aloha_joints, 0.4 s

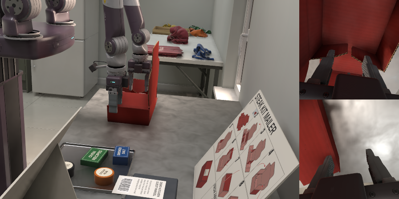R joints 1 41 25 107 37 8 -36, 388 -176 90, 0 8 -100, -3 -100 -8, 67. L joints -14 37 44 78 -1 21 -76, 436 96 80, 1 1 -100, -100 2 -1, 58. Torso joints 801. Base. Camera 611 -1359 526, -8 94 -32, 99 11 6
[-0.243, 0.638, 0.772, 1.365, -0.023, 0.360, -1.326, 0.62, 0.014, 0.714, 0.437, 1.876, 0.641, 0.140, -0.622, 0.71, 0.801, 0.000, 0.000, 0.000]

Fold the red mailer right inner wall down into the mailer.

[-0.238, 0.678, 0.769, 1.337, -0.012, 0.361, -1.339, 0.64, 0.095, 0.603, 0.782, 1.568, 1.003, 0.432, -1.022, 0.72, 0.800, 0.000, 0.000, 0.000]
